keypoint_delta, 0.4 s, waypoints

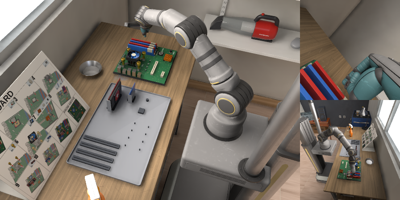R 5 841 1140, 2 100 4, 17 -5 98, 0, tips 18 37 67, 14 40 104, 5 37 63. Base. Camera 926, 2 76 65, 100 -3 0

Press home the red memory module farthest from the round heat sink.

R498498503511499498481501490t500500500i500500500m500500500 B500499500
